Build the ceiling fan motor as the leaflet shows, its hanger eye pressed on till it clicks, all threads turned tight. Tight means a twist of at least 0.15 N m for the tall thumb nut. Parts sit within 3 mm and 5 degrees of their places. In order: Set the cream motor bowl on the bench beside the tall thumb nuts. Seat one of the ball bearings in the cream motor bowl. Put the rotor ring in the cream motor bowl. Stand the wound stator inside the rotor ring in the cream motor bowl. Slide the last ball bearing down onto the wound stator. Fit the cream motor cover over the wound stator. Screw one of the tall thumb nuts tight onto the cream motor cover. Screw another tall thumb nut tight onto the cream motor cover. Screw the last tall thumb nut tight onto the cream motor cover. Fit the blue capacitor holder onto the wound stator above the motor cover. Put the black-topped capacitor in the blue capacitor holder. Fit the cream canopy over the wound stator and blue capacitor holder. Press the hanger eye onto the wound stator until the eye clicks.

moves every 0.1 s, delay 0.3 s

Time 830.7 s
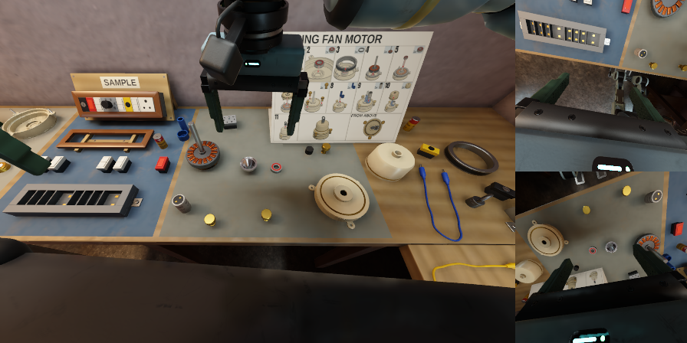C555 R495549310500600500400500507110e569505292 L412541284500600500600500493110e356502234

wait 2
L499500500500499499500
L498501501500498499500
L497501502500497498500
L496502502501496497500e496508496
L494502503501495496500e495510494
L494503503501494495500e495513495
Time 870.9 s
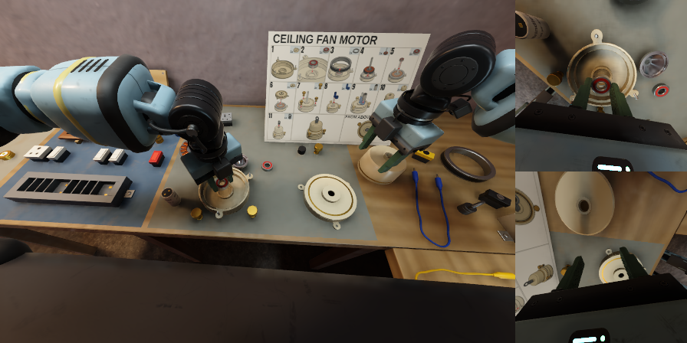C555 R571582319500600500528500404066e623534266 L473591308500600500579500562034e397530299

R555500507e510500482
R556501506500498499500e508501485
R556501506501497499500e507501485
R556500507501497500500e505500489
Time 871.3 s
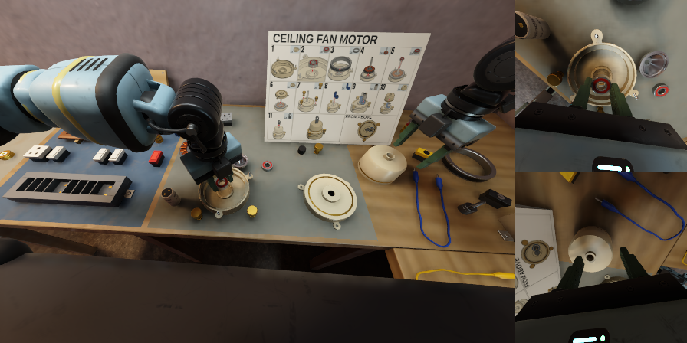C555 R595581322499600500532500405066e630533255 L473591307500600500579500562034e396529299

R555500507500497500500
R555502506
R555500506500498499500
R553501506501497499500
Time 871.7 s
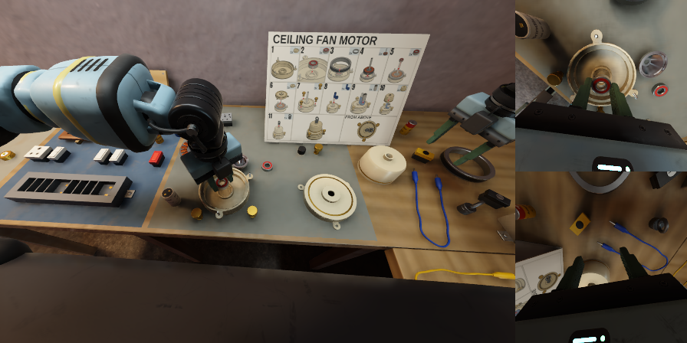C555 R619582324499600500535500407066e633534249 L473591308500600500579500562034e397529300

R547500506
R535500505500498499500
R523500504
R511500502
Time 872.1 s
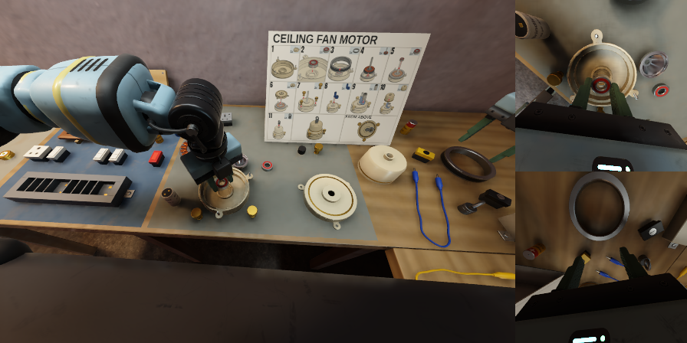C555 R642582326499600500539500408066e633534250 L473591308500600500579500562034e396529300

hold
hold
hold
L501508500
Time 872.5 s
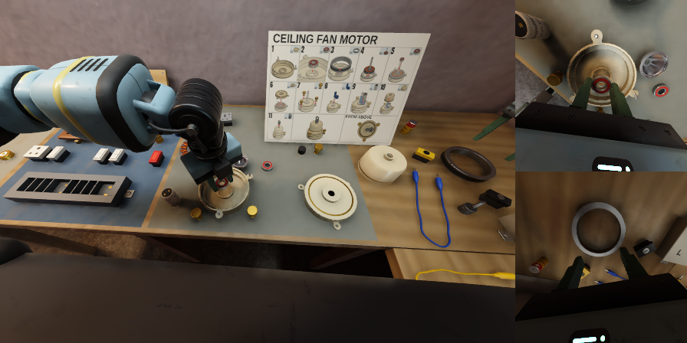C555 R651582327500600500540500408066e631534253 L473591308500600500579500562034e397529299

L502515500
L501517500
L500515500
L500512500
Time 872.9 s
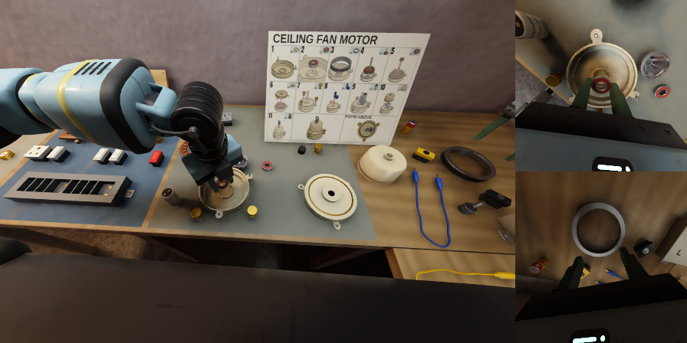C555 R651582327500600500540500408066e631534253 L473593307500600500579500562034e397530300

L500509500
L500505500
hold
hold
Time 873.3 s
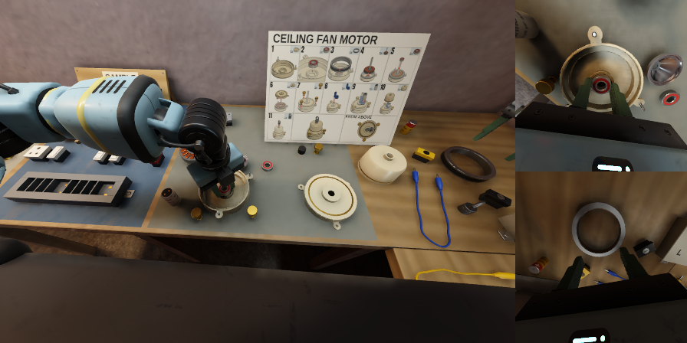C555 R651582327500600500540500408066e631534253 L473599308500600500579500562034e397534300

L500502500
L500501500500500500510
L500501500500500500505
hold
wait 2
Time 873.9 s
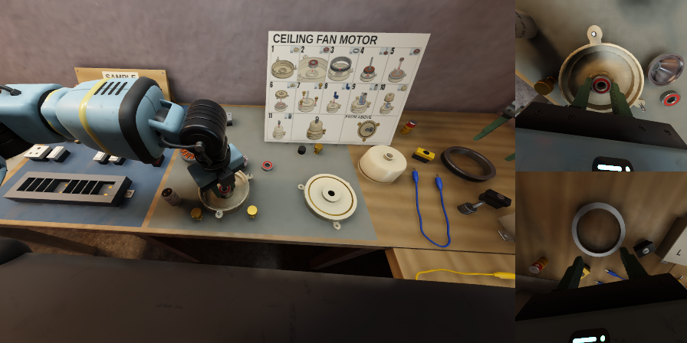C555 R651582327500600500540500408066e631534253 L473599308500600500579500562041e397534300

L500497500
L500494500
L500492500
L500493500
L500495500
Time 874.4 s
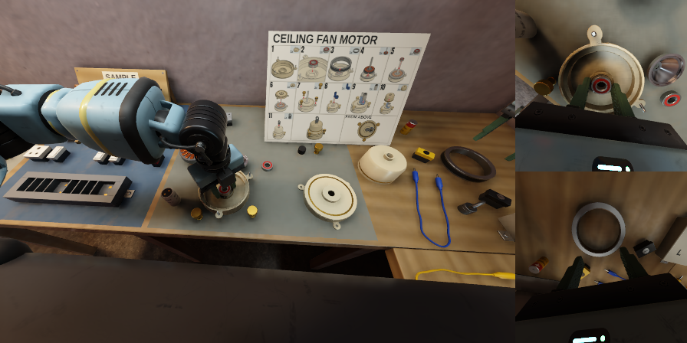C555 R651582327500600500540500408066e631534253 L473599308500600500579500562039e397534300

Le501495500
hold
L500500500500500500482
hold
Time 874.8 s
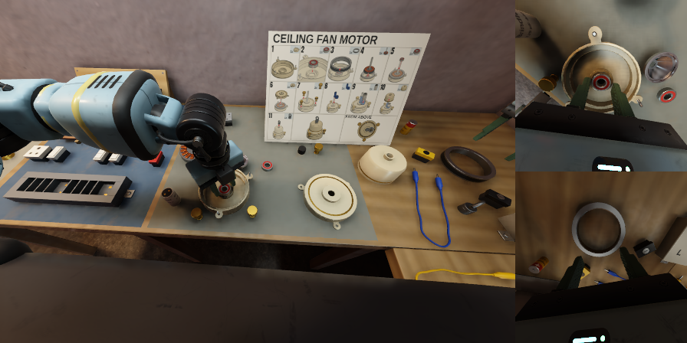C555 R651582327500600500540500408066e631534253 L473597308500600500579500562039e397533300

hold
hold
L500501500
L500506500
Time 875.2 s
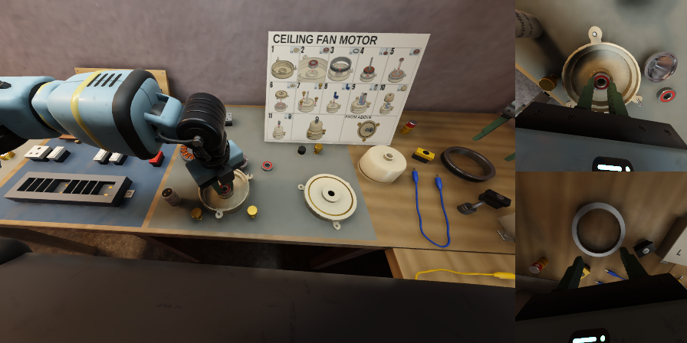C555 R651582327500600500540500408066e631534253 L473597308500600500579500562021e397532300

L500511500
L500512500
L500514500
L499514500
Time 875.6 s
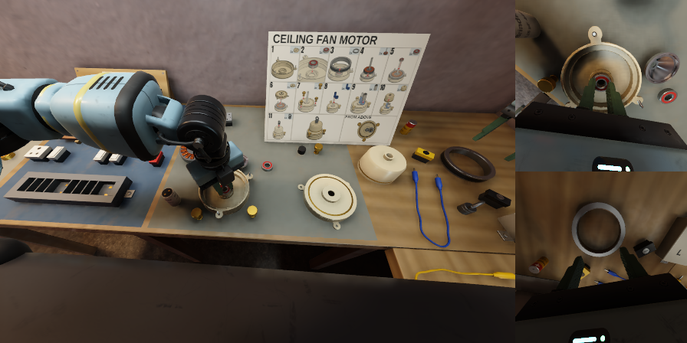C555 R651582327500600500540500408066e631534253 L473598308500600500579500562021e397533300

hold
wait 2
R503507503 L499506500
R505514505 L499497500
R508522506 L500481500
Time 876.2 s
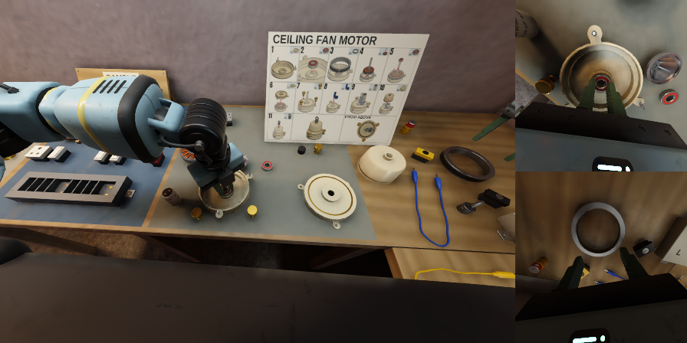C555 R651582327500600500540500408066e631534254 L473599308500600501579499562021e397534301

R510526505e495506507 L500464501
R510528504e495506508 L499456502
R508527504 L496456506
R504524503 L490460513e495480494
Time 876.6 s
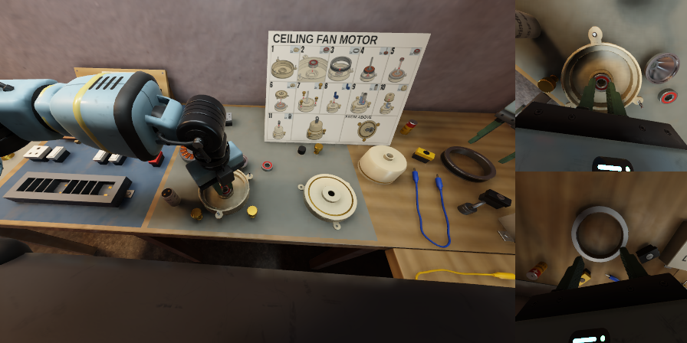C555 R653587328500600500540500408066e630536255 L473596307500600500579500562021e397532300

R501520501 L484464521500500500519e492481492
R500516500 L479471528
R500512500500500500519 L475477533
R500504501 L472481536500500501500
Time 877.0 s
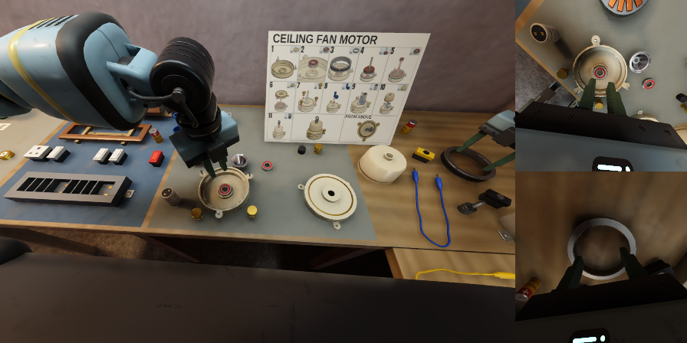C555 R656599330500600500540500408066e628539259 L471578310500600500579500562021e395523298

L470485538
L470487539
L470487539
L472488536
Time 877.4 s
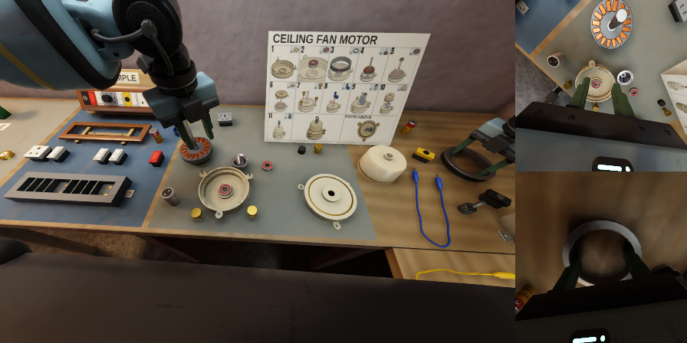C555 R656604330500600500540500408081e628541259 L461566324500600500579500561040e390519295

L476489532
L483492524
L488495515500500501500
L494498507
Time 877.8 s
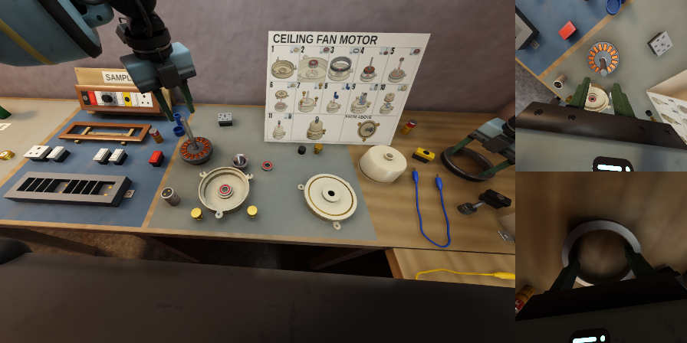C555 R656604330500600500540500408082e628541259 L449561340500600500579500561040e389519294

hold
hold
hold
R500492500
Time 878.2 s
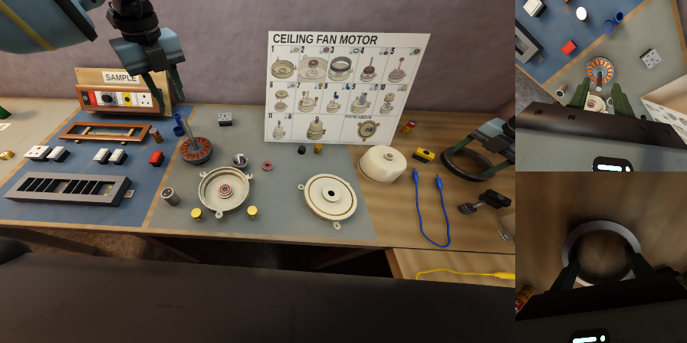C555 R656604330500600500540500408082e628541259 L443558347500600500579500561040e390519294

R500481500
R500466500
R497457499
R482461498
R466472496
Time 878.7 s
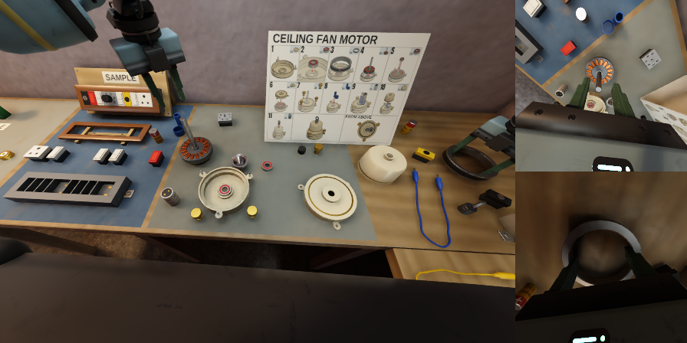C555 R656600330500600500540500408082e628540258 L443558347500600500579500561040e390519294

R455483494e509493483
R451490493
R447495493500499501500
R445497493
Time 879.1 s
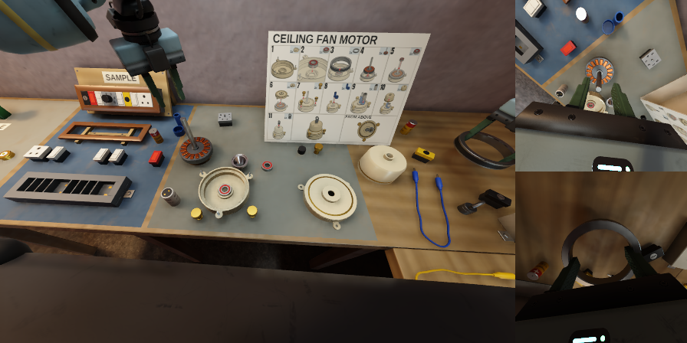C555 R649586329500600500540500408082e630535255 L443558347500600500579500561040e390519294

R444497493
R444498493e499498502
R443499493e497497506
R444498493e495498510
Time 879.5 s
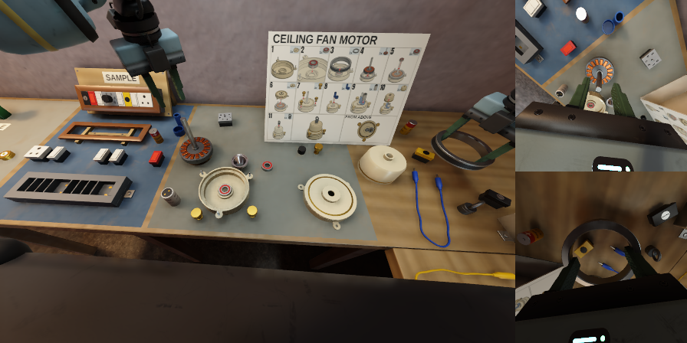C555 R627583327500600500541500409082e633535250 L443558347500600500579500561040e390519294

R444498493e493499514
R444499492e491499517 Le500496499
R444498492500499500500e489498519
R444496493
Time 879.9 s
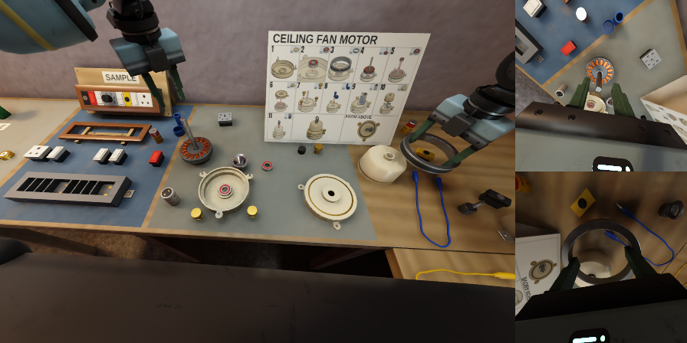C555 R604583324500600500541500409082e632534252 L443558347500600500579500561040e390519294

R444499493
R445499493
R446498493499499501500
R445497493e474495529
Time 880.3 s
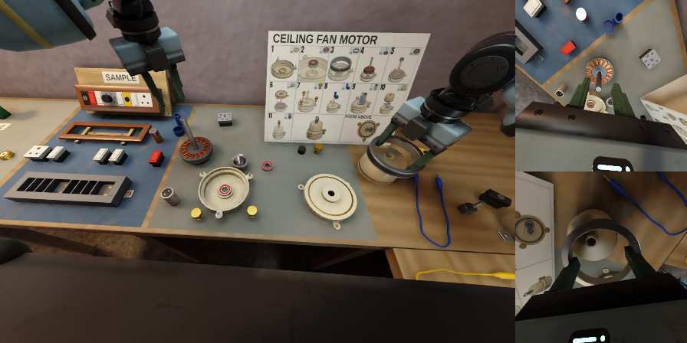C555 R580582321501600501541500409082e627534260 L443558347500600500579500561040e390517294

R445497493e473494528
R445497493e470496528
R445499492e466497528
R445498493
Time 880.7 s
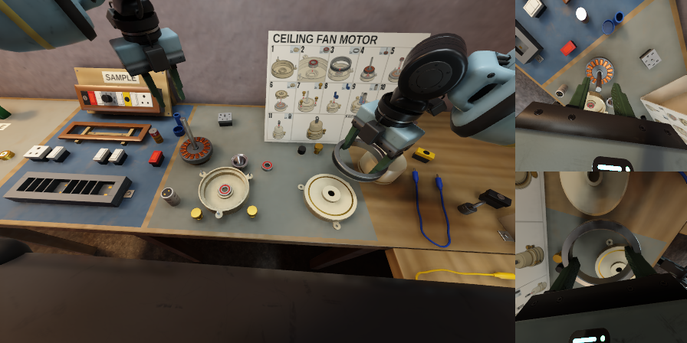C555 R557583318500600500542500409082e618533272 L443558347500600500579500561040e390517294

R446498493500499500500
R446498492
R445497492
R445497493e455495518
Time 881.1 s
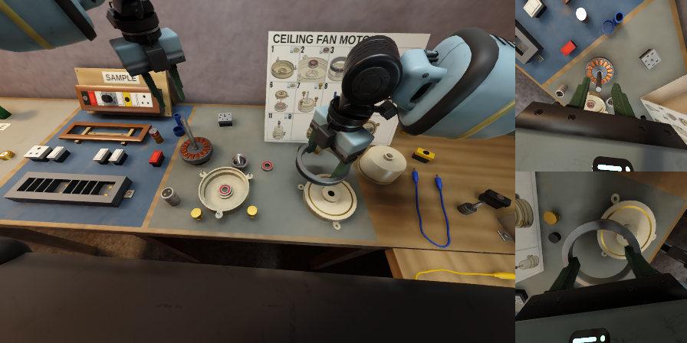C555 R533582315500600500542500409082e603532285 L443558347500600500579500561040e390517294

R446498493e453494515
R446498493e451496512
R446499493e450499509
R446502493500499501500e449501506
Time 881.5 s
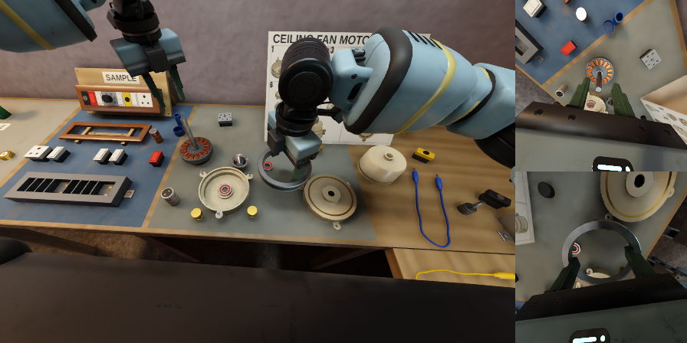C555 R510582313500600500543500410082e584531294 L443558347500600500579500561040e390517294

R450507493e452504503
R457510494e459505500
R474514496e475506499
R490514499
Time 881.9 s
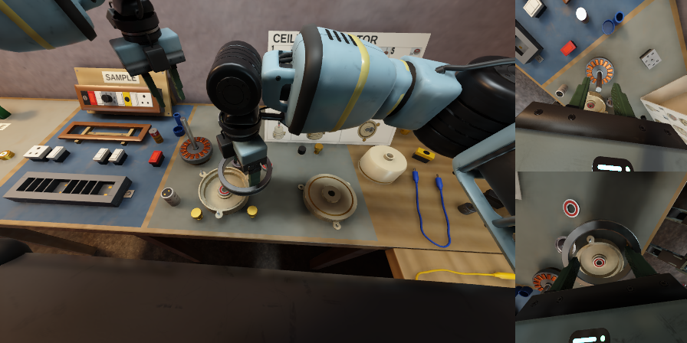C555 R486582310500600500543500410082e562530298 L443558347500600500579500561040e390517294

R500510501
R501502500
hold
hold
